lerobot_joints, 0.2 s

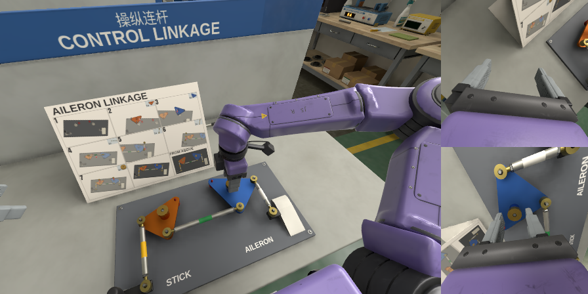R joints 130 49 57 124 84 91 135, 404 -162 84, 0 0 -100, -99 12 0, 46. L joints 136 88 57 107 -41 -89 173, 492 367 148, 32 -42 -85, -79 -61 0, 94. Torso joints 684. Base. Head -20 46. Camera 126 -28 541, 65 -24 -72, -34 -94 0
{"right_j1.pos": 130.2, "right_j2.pos": 48.7, "right_j3.pos": 57.4, "right_j4.pos": 123.9, "right_j5.pos": 84.2, "right_j6.pos": 90.8, "right_j7.pos": 134.9, "right_grip.pos": 49, "left_j1.pos": 136.3, "left_j2.pos": 87.9, "left_j3.pos": 56.8, "left_j4.pos": 107.2, "left_j5.pos": -41.1, "left_j6.pos": -89.4, "left_j7.pos": 173.2, "left_grip.pos": 100, "t1.pos": 683.7, "forward.pos": 0.0, "left.pos": 0.0, "turn_left.pos": 0.0, "pan.pos": -20.2, "tilt.pos": 45.8}

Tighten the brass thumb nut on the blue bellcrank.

{"right_j1.pos": 132.1, "right_j2.pos": 43.8, "right_j3.pos": 58.6, "right_j4.pos": 120.7, "right_j5.pos": 85.6, "right_j6.pos": 94.7, "right_j7.pos": 127.2, "right_grip.pos": 61, "left_j1.pos": 136.2, "left_j2.pos": 87.8, "left_j3.pos": 56.8, "left_j4.pos": 107.0, "left_j5.pos": -41.1, "left_j6.pos": -89.3, "left_j7.pos": 173.0, "left_grip.pos": 100, "t1.pos": 683.6, "forward.pos": 0.0, "left.pos": 0.0, "turn_left.pos": 0.0, "pan.pos": -20.1, "tilt.pos": 45.8}
